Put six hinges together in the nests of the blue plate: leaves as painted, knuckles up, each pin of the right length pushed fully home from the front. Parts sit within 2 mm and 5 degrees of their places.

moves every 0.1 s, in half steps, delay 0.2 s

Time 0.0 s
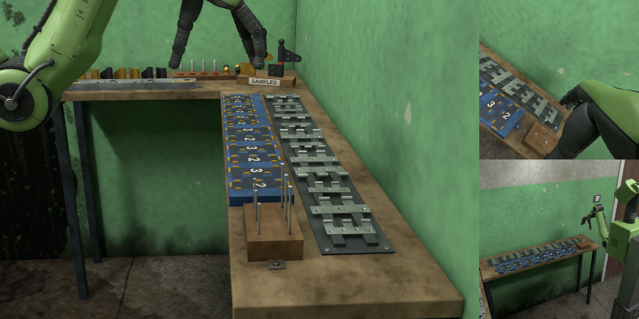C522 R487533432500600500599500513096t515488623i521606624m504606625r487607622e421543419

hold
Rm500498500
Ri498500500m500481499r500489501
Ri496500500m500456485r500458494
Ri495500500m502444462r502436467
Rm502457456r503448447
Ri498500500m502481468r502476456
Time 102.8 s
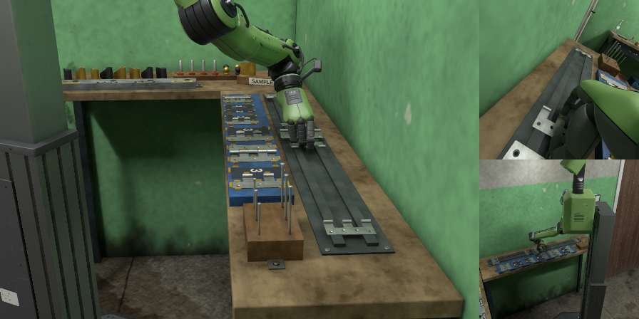C522 R534600519517599501507500400021t517521607i517571608m507544567r490541559e481524492

R497476501501500494500
R491470513503504495500
R483468532505510494500
R468472560510522494500
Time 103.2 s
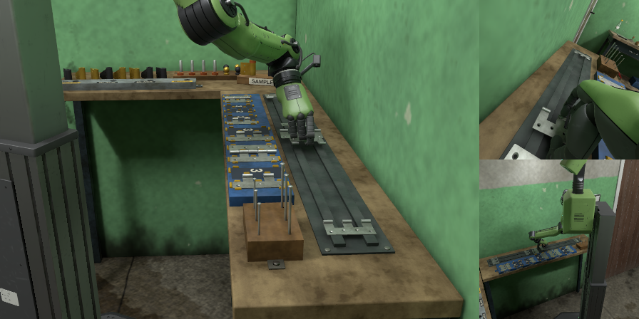C522 R533595519520598502506501400021t516521607i517571608m507544565r490542558e481523489

R455478582513534493500
R454478589513534496500
R460476581511528497500
R472478562508522497500
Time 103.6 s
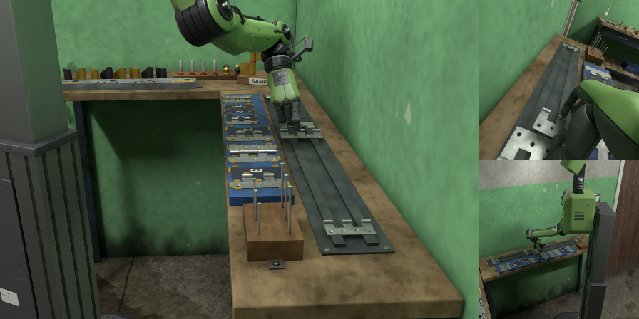C522 R526590534525597505488509401021t516521607i517571608m507544565r490542558e478525499

R482484543505514498500
R491492522503506499500
hold
R499500502500500500500
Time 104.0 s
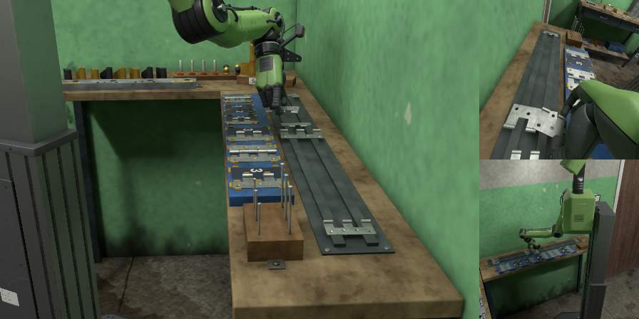C522 R521585545528596507474514404021t516521607i517571608m507544565r490542558e476526507

hold
B500500501
B497500508
B493500522
B489500538
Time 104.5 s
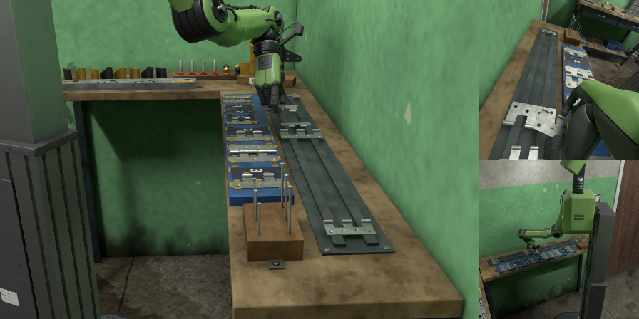C522 R520585547528596507475514404021t516521607i517571608m507544565r490542558e476526507

R497498501 B485499551
B482499560
Rt501504498r500501499 B479499566
B479499569
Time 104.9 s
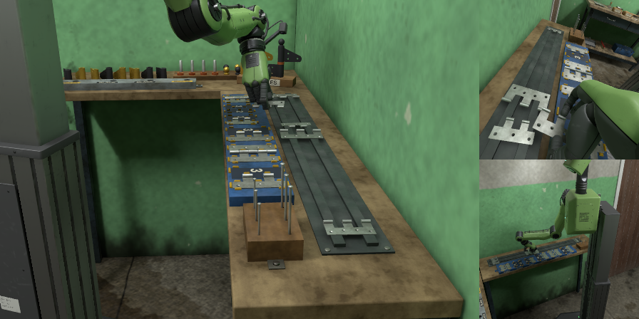C522 R510585559526596511489514402021t516521607i517571608m507544565r490542558e471526514

B479499569
B480499565
R499500502 B483499557
B487499545
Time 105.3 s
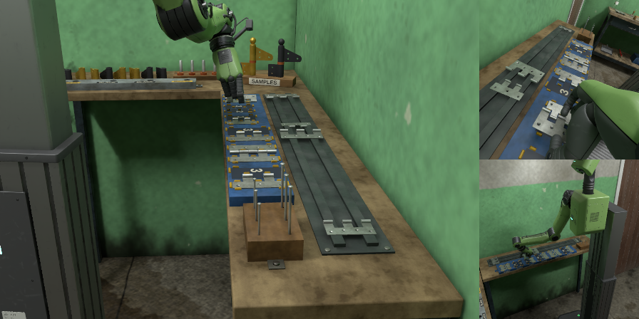C522 R492585572524596516509514401021t517522606i517571608m507544565r490543557e464526520

B491499531
R502500501 B495500516
hold
hold
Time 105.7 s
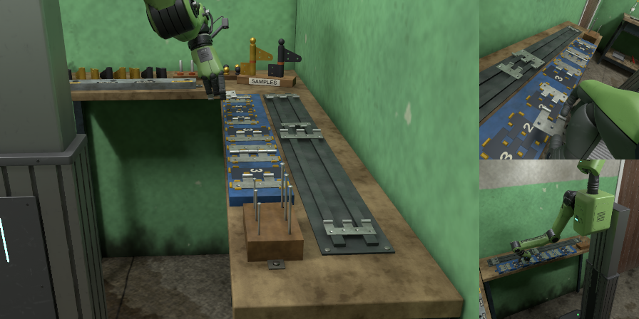C522 R483585577522596519519514403021t517522606i517571608m507544565r490543557e460526523

hold
hold
R498500499
hold
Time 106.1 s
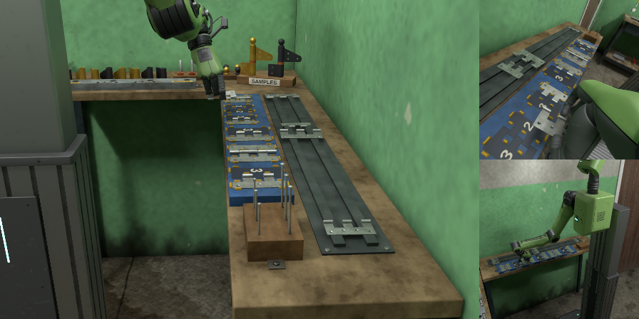C522 R483585577522596518519514403021t517522606i517571608m507544565r490543557e460526523

hold
R501500498
R511500492498498499500
R521500482499494497500
R532498469497490496500
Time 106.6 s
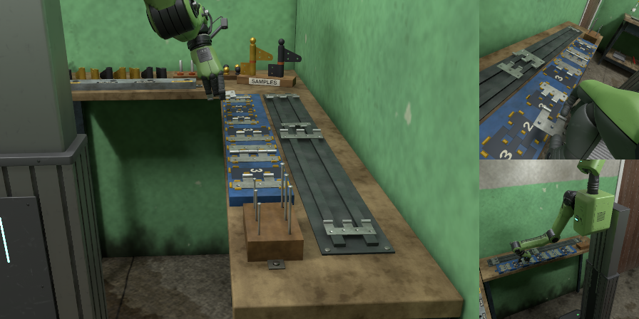C522 R483585577522596518520514403021t517522606i517571608m507544565r490543557e461526522

R540498453494486495500
R548496439493484492500
R550496431491484491500
R549496433491486491500
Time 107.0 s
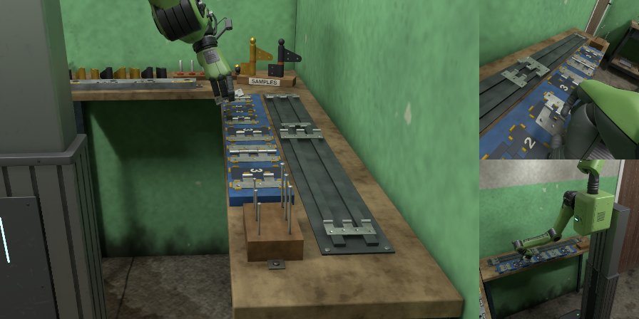C522 R491585569524596517528510405021t517522606i517571608m507544565r490543557e467526512

R544496442494488490500
R535496455493492492500t499503500i500495498
R524494467494496495500
R511496483497498496500
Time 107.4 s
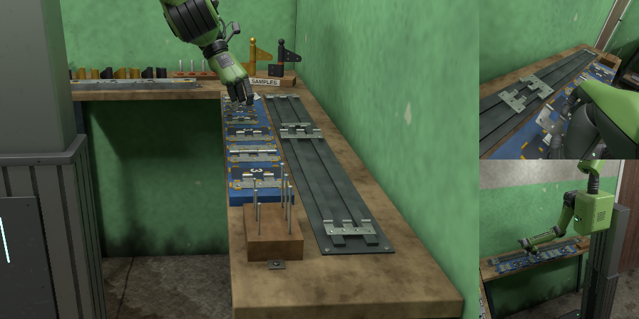C522 R501584555529595515538503408021t517522606i517571608m507544565r490543557e474523500

hold
hold
R500498500
R502496501
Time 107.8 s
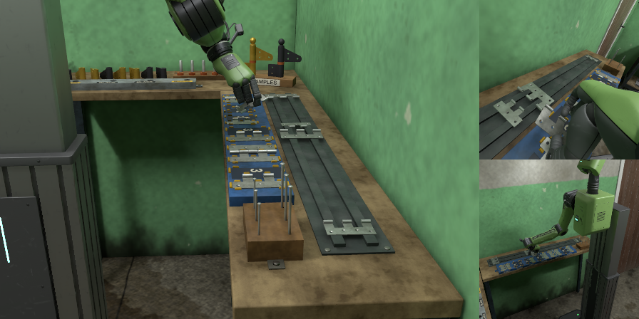C522 R503584552530594513540500408021t517522607i517571608m507544565r490543557e475523499

R503486504500492500500
R505472507502484501500
R511456506503470499500
R513442505504460497500
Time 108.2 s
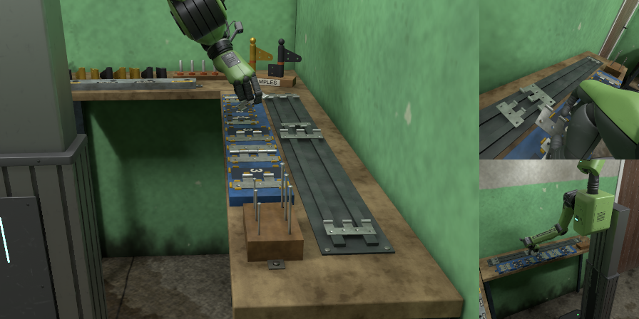C522 R504581553530594515545500411021t517522607i517571608m507544565r490543557e477521497

R519426507501452494500
R519416512496448491500
R510416515491452491500
R502424513489460490500
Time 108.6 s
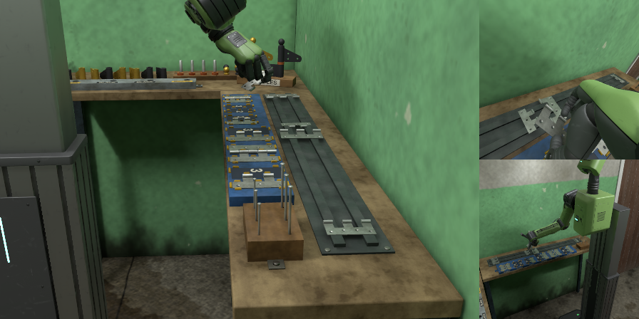C522 R507565555526593525573498432021t517522607i517571608m507544565r490543557e488513489

R498440508491470491500
R494458503494478495500
R495478502
hold
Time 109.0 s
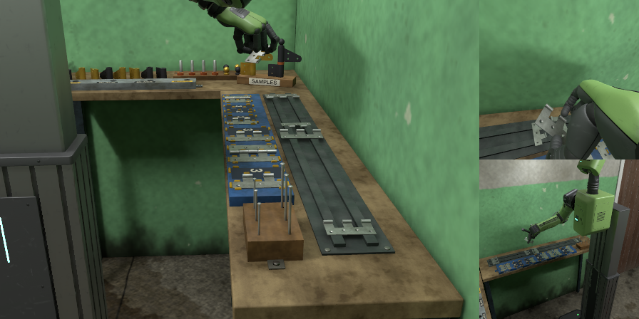C522 R507552557525593526587490452021t517522607i517571608m507544565r490543557e496505488

R500500500500500500500
hold
R500500500
B506500506
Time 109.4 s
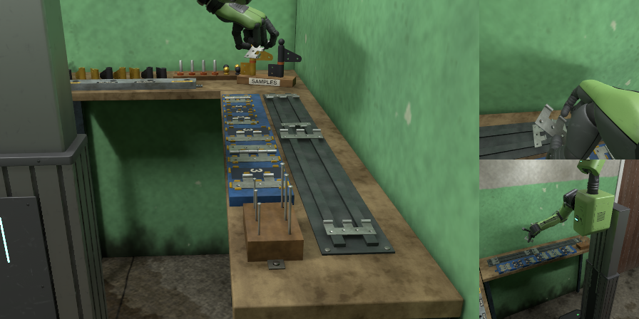C522 R507551557525593525588489453021t517522607i517571608m507544565r490543557e496505488

B516500518
B527501531
R498502512 B537501543
B546502552
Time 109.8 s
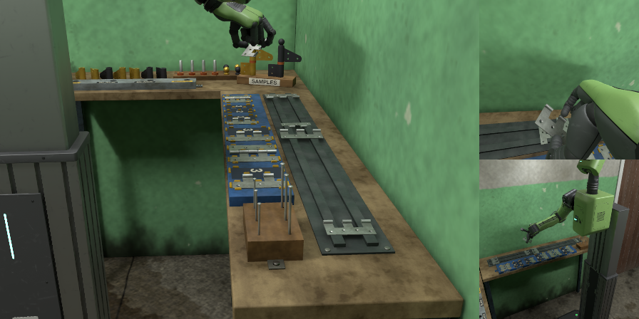C522 R503551567524593527590489457021t517522607i517571608m507544565r490543557e495505499

R496500507 B554503561
B560504568
B564504571
B565504573
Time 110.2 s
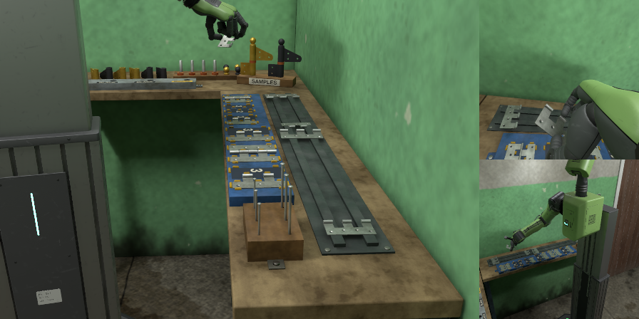C522 R481551610519593531596489474021t517522607i517571608m507544565r490543557e486505540

R496500500500498500500 B565504573
R496498498 B563504571
B559504567
B553504560
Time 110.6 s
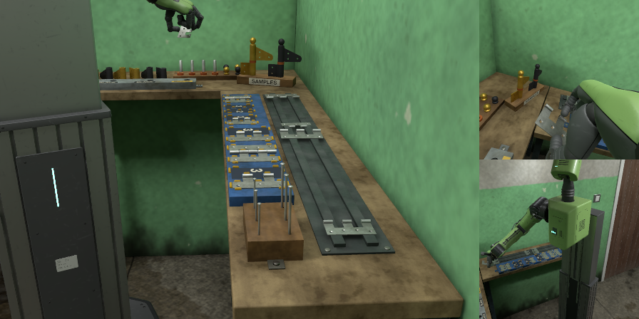C522 R445551655511593534599489497021t517522607i517571608m507544565r490543557e466505587

B546503550
B537502539
B526501528
R505498494 B515501517
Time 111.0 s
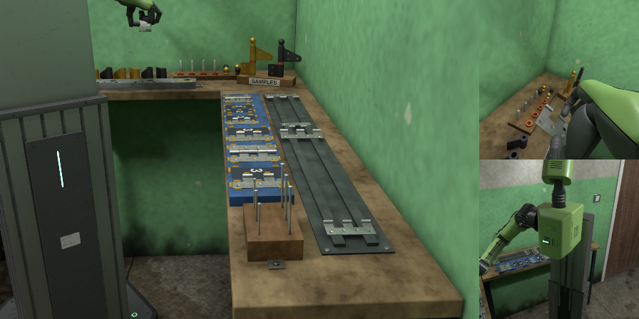C522 R412551682506593535599489513021t517522607i517571608m507544565r490543557e444505618

R508498493 B506501505
B501501496
B500501487
B500501478
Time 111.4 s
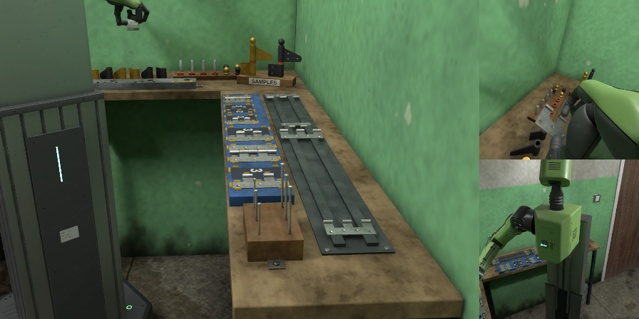C522 R407551685505593536598489515021t517522607i517571608m507544565r490543557e440504623

R497500501500502500500 B501501470
R500500500t499503498 B502501462
R501500498 B502501454
B502501446
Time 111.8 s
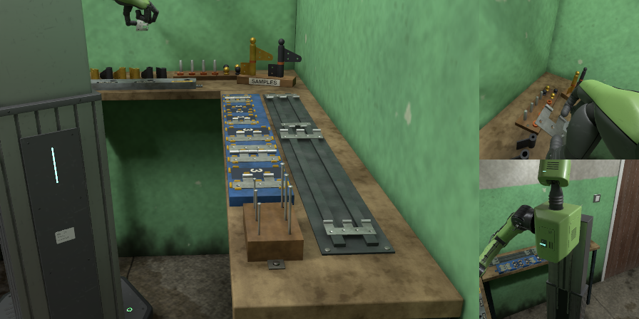C522 R418551681508593535599489506021t517522607i517571608m507544565r490543557e446505617

B502501440
R501500498 B502501435
B503501431
B503501426
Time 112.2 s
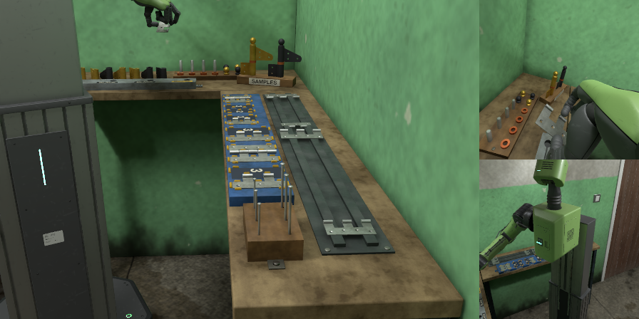C522 R440551669514593533599489488021t516522607i517571608m507544565r490543557e455504601

B503501421
B503501419
B504501418
B504501418
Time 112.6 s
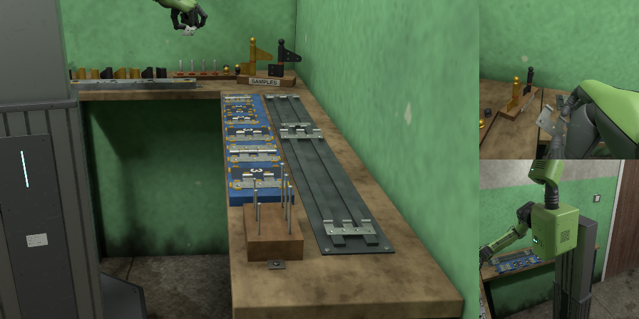C522 R464551649522593529593489466021t516522607i517571608m507544565r490543557e463504579

B504501417
B504501418
B504501420
B503501424
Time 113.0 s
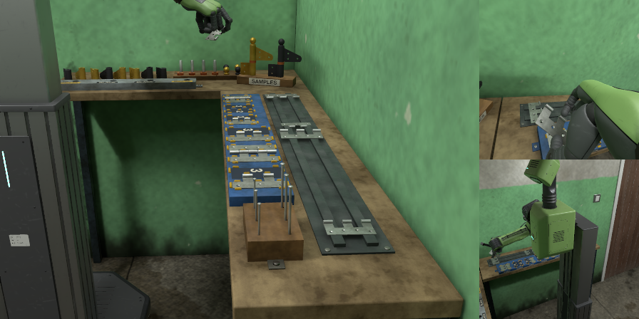C522 R483551623528593523582489444021t516522607i517571608m507544565r490543557e466504555

B503501428
B504501433
B504501439
B503501444
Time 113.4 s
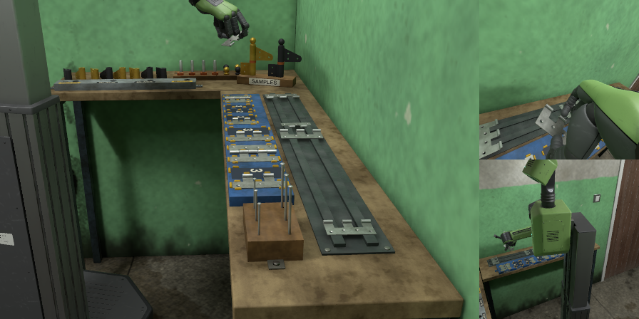C522 R495551595532593516568489427021t516522607i517571608m507544565r490543557e463504533

B502501451
B502501460
B502501469
B502501476
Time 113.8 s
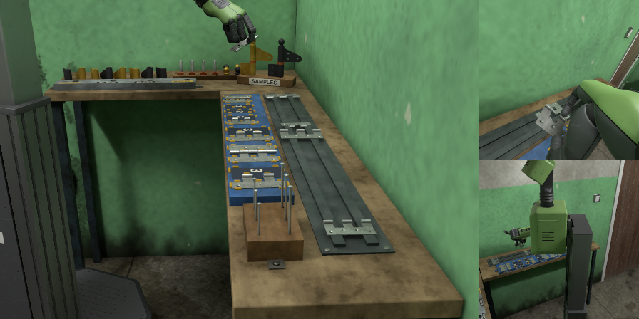C522 R499551575534593511556489418021t516522607i517571608m507544565r490543557e458504519

B501501484
R500498504 B501501493
hold
hold
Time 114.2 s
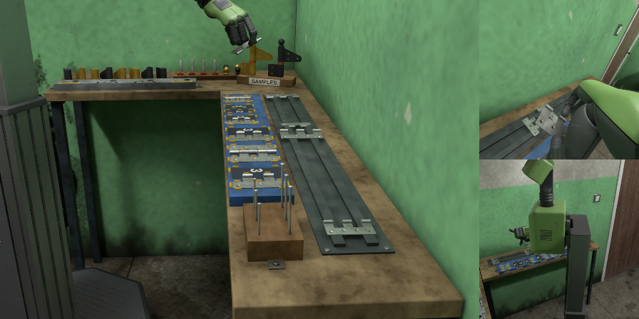C522 R500551569535593509552489415021t516522607i517571608m507544565r490543557e456505514

hold
R498516499501506503500 B500500500
R496536498503512506500
R491554500504518509500
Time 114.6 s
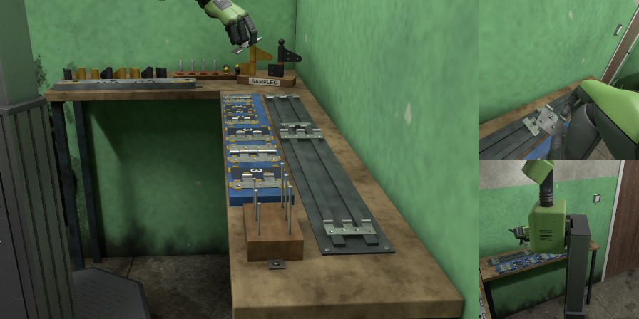C522 R500552569534594509550490414021t516522607i517571608m507544565r490543557e455506515

R485568499505524512500
R483582498502530514500
R486588497498532517500
R485584503495532518500
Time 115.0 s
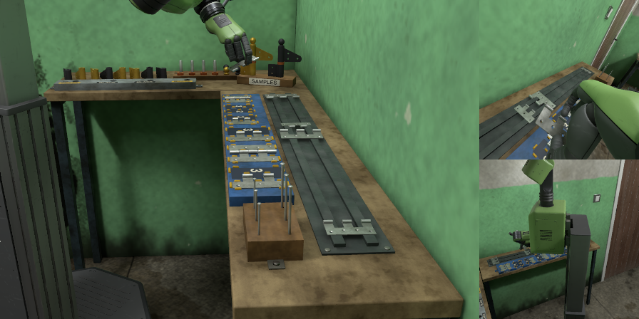C522 R497567568527596506535496406021t516522607i517571608m507544565r490543557e448514522

R484574510493530519500
R480554512491524518500
R481534510493516514500
R487516507496508507500
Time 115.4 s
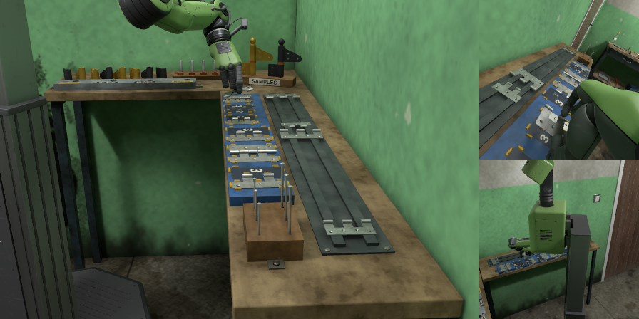C522 R493583569514599496514494401021t516522607i517571608m507544565r490543557e444522536

hold
hold
R500500500500500500500
hold
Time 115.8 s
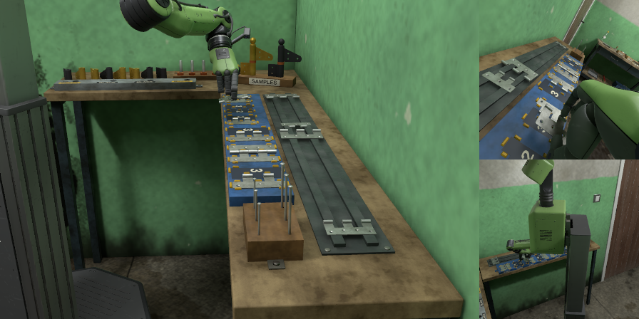C522 R491585570510599494511493401021t516522607i517571608m507544565r490543557e444523539

R502500501
R509508496495500504500
R515516488491502509500
R522524484488504514500
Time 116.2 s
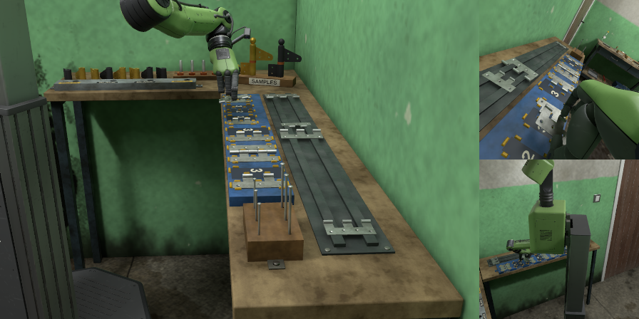C522 R492586570509599493511492401021t516522607i517571608m507544565r490543557e444523540

R524530481486504518500
R517528484489502517500
R508522489494502512500
R503516495498500508500
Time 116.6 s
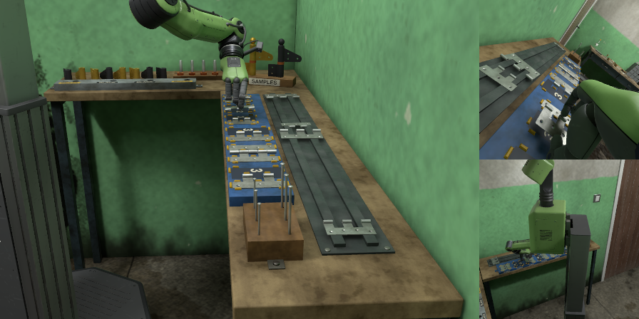C522 R496592566497599484510484402021t516522607i517571608m507544565r490543557e448523548

R499514497500500504500
R498510499500500504500
R500506500
hold
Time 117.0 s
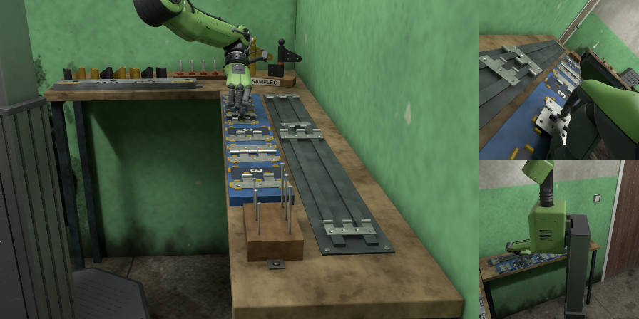C522 R496596565492598483510484402021t516522607i517571608m507544565r490543557e449522551

hold
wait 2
R497500501
hold
hold
